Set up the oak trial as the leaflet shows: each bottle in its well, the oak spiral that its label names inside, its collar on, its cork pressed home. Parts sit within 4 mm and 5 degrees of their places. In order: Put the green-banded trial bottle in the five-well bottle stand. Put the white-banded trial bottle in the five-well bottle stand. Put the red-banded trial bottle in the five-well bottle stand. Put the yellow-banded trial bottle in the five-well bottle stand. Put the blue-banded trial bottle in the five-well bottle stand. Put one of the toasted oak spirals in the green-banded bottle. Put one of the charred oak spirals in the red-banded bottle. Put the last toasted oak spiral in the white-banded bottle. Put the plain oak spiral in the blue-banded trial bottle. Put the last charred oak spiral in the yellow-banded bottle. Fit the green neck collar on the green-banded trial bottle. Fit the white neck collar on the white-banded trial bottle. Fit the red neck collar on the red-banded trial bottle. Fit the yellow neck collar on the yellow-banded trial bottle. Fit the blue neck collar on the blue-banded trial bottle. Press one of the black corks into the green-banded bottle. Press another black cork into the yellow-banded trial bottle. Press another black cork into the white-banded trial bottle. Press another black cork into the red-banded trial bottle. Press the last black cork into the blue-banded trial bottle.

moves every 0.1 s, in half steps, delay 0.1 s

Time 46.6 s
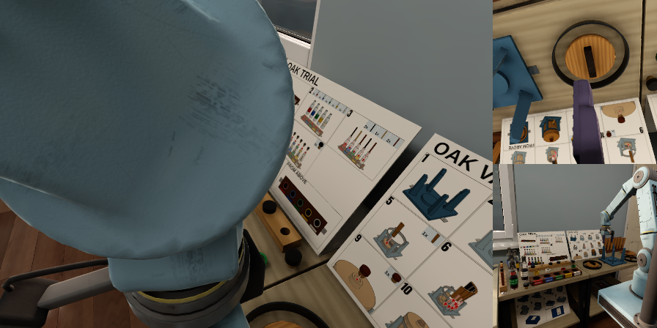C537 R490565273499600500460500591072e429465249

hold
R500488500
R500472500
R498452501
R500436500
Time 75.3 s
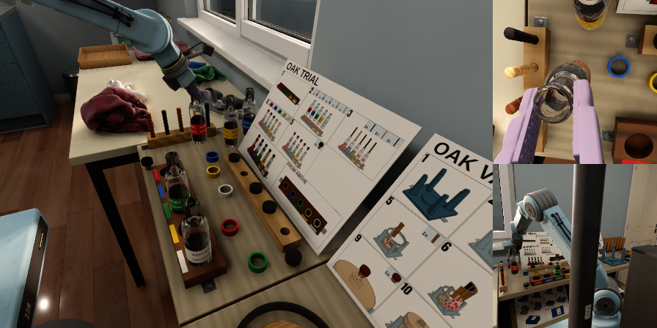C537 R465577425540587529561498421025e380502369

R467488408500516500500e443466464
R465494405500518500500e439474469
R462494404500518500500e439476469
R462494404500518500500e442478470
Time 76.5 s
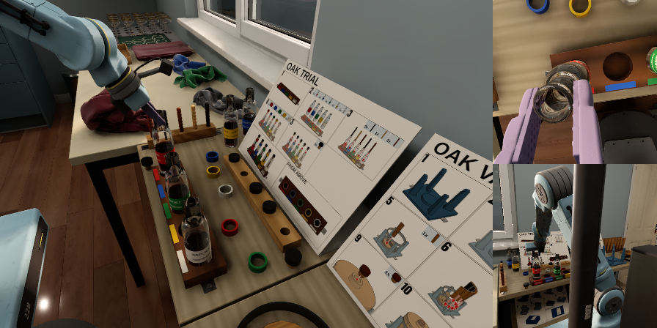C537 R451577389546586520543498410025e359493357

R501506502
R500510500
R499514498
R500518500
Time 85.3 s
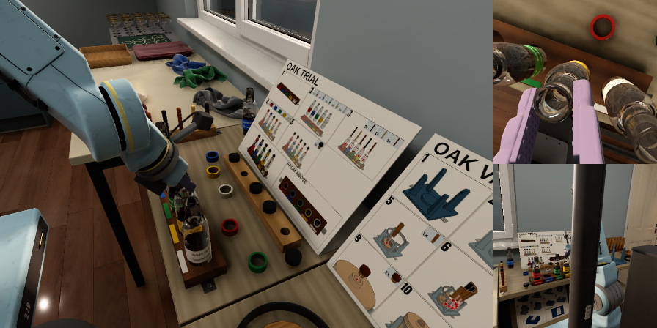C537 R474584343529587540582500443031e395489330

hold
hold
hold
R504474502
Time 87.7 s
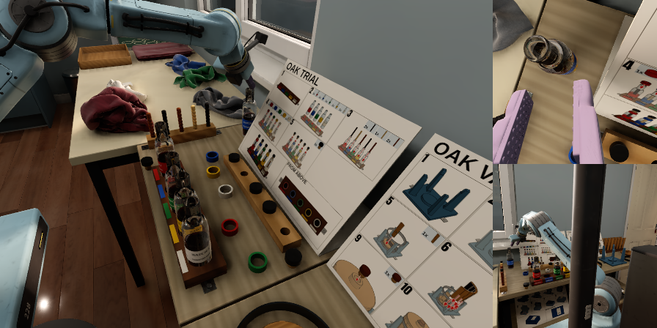C537 R504574443536579550582499442035e414529379

R518518553503500498500
R512516528
hold
hold
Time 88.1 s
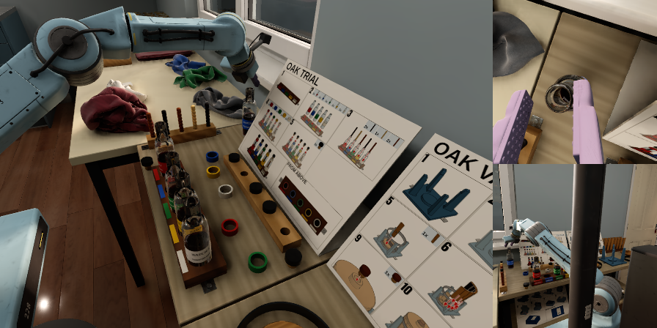C537 R507577451537578551582499442035e418537382

hold
hold
R498510501
R494522502502500499500
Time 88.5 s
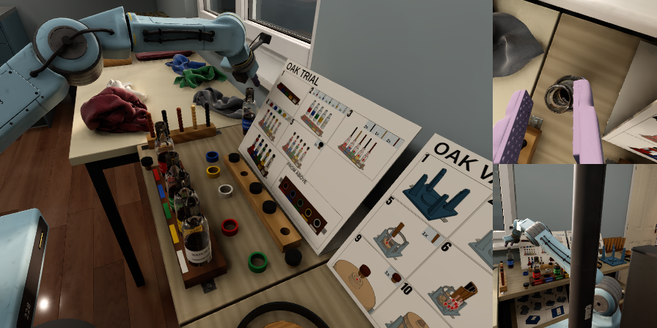C537 R507577451537578551582499442035e418537382

R494530502
R496532501
R498532501
R498528501500500500464
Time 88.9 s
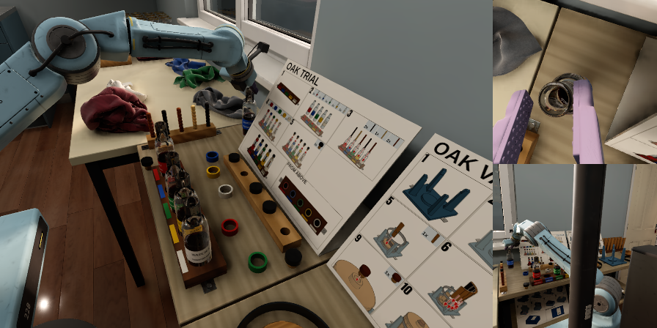C537 R506584451537577552582499442035e417537383

R498518501
R498506501
hold
hold
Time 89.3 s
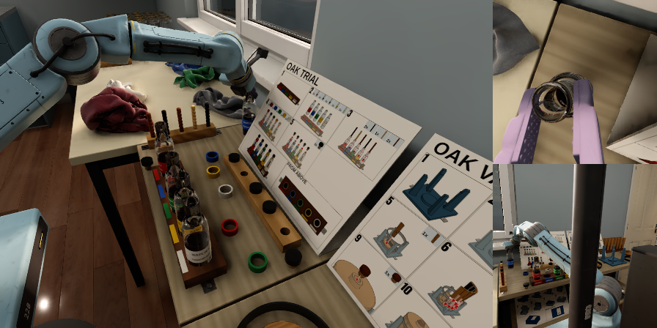C537 R505587451537577552582499442026e416537384

R499476498
R495452493
R481442467500496500500
R463452441500494500500
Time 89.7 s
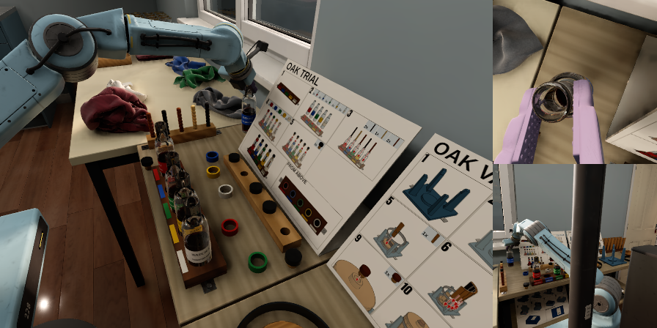C537 R504579448537577552582499443025e414532381

R453468423500492500500
R447484418500490500500
R446492413500490500500
R445490412500492500500
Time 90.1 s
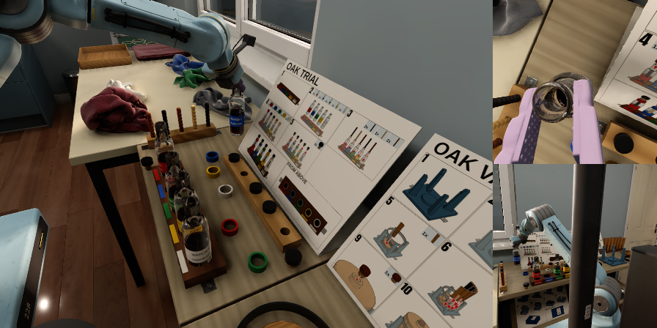C537 R493574431534577554586499449025e404512370

R445490412500492503500e463436438
R445490412500492503500
R449490414500492500500
R449490411500490500500
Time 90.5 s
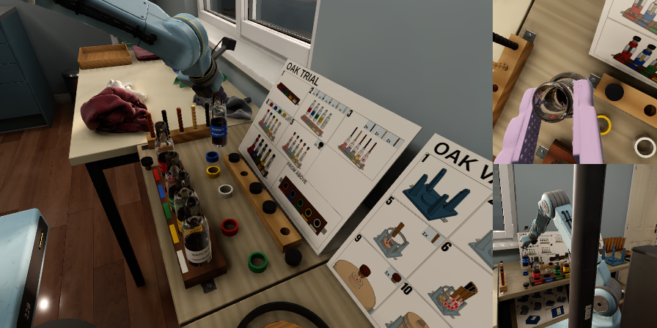C537 R481572412530577556589499454025e397499355

R448490412500490500500
R448492412500492500500
R448490412500492503500
R448492412500490503500
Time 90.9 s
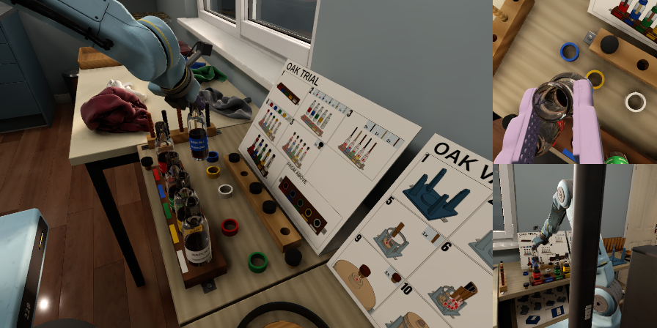C537 R471571395527577558591499459025e391492343

R449500414500492500500
R453510423500492500500
R467528447
R488540476
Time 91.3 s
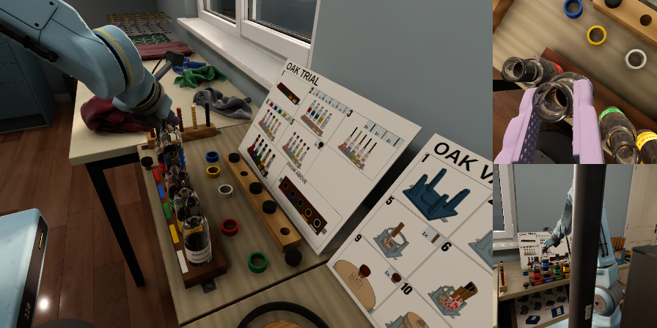C537 R460573377522577560594500466025e384486329

R498530494
R499510496
hold
hold
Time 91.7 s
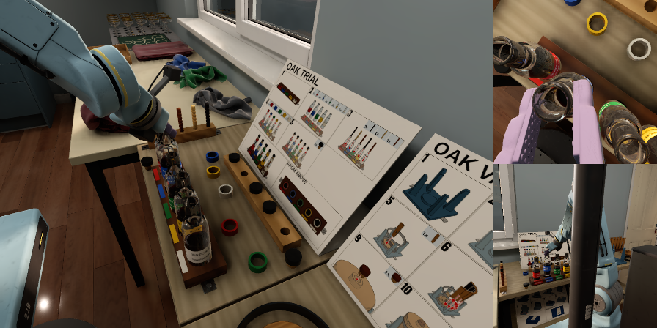C537 R460577376522577560594500466025e386487330

R500500500
R501502502
R503506500
R503508500
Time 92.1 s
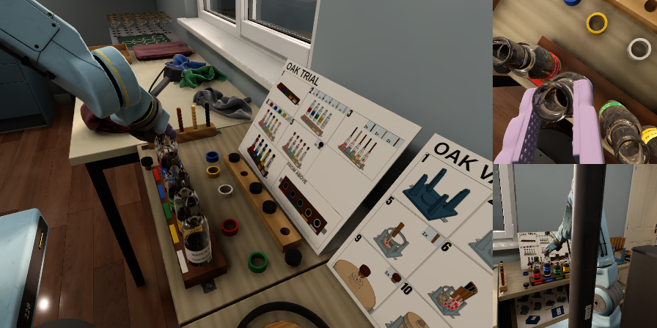C537 R460577376522577560594500465025e386487330

R500510500
R499510498
R499510498
R500512500
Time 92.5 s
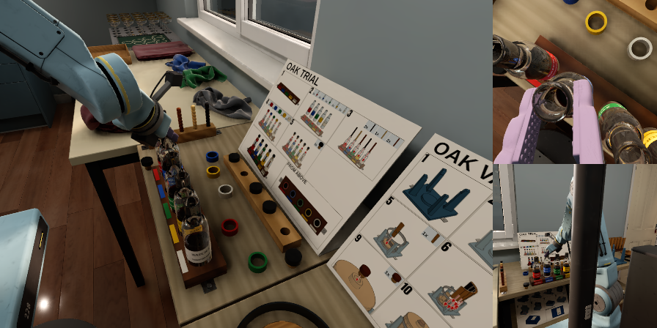C537 R460580376522577560594500465025e387487331

R500512500
R500510500
R500508500
R500510500
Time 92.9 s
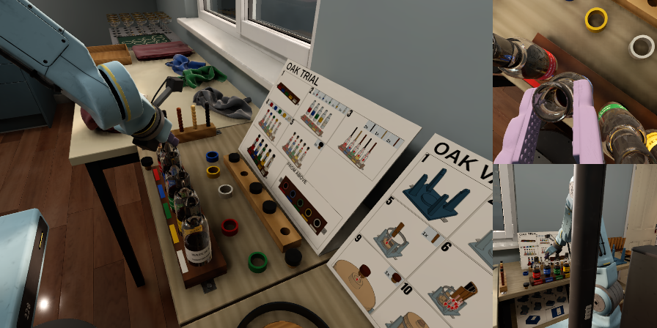C537 R460582376522577559594500465025e389488332

R500510500
R500510500
R500510500
R500508500
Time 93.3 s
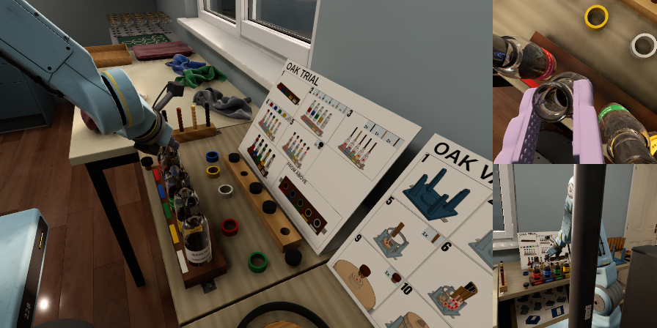C537 R460585376522577559594500465025e390489333

R500498500
hold
hold
hold
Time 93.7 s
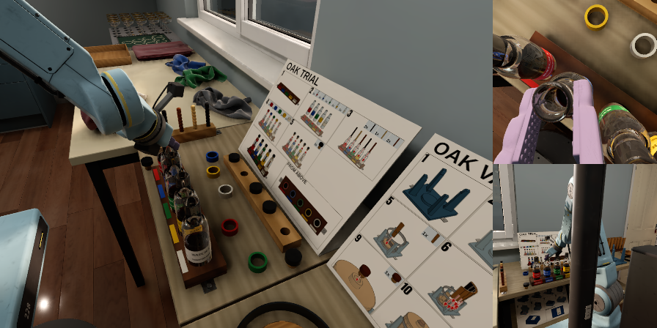C537 R460585376522577559594500465025e390489333

hold
hold
R500500500500500500510
hold
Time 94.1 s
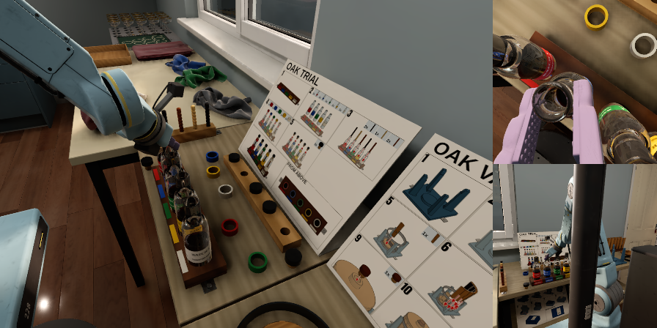C537 R460585376522577559594500465028e390489333

hold
hold
R500500497
hold
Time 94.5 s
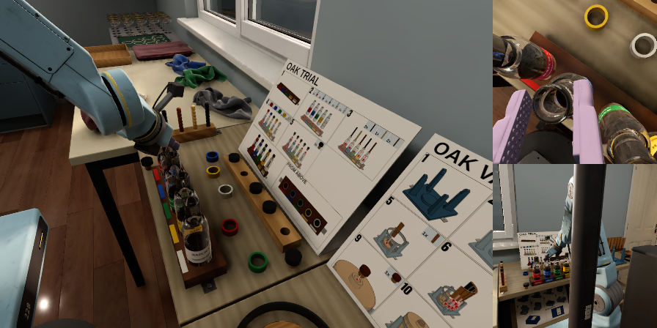C537 R460585376522577559594500465035e390489333

R500500500
hold
hold
hold
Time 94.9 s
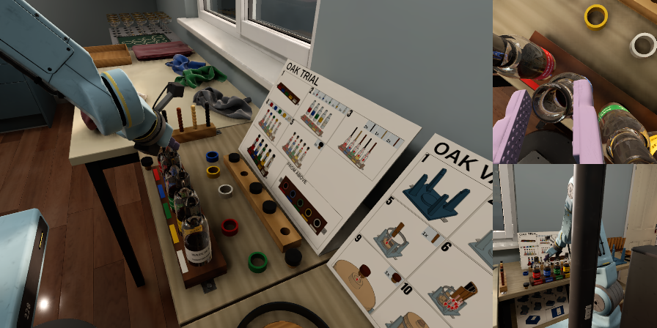C537 R460585376522577559594500465035e390489333

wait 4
R503472500
R502446503
R491442521496502501500
R476456549491506504500
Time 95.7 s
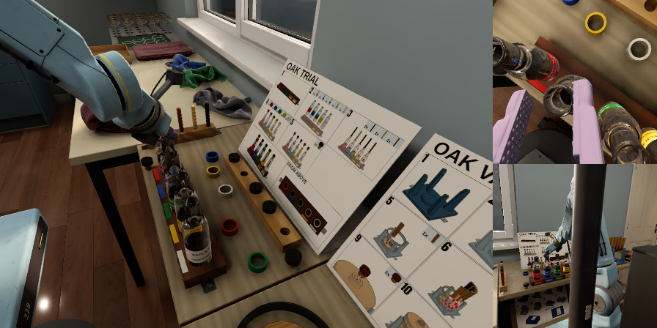C537 R460576378522578558594500465035e385487330

R462480574489510505500
R454504587486512505500
R451518593485512506500
R449518595486512508487
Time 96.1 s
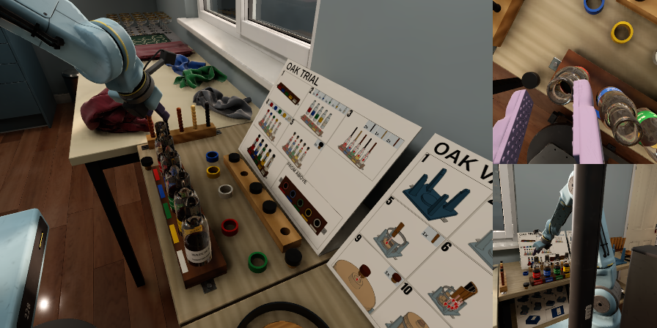C537 R450575396523585548591499458035e379487336

R449518595486512508500
R448518596486514508500
R448518596486514508500
R448520593486512508500e459536590
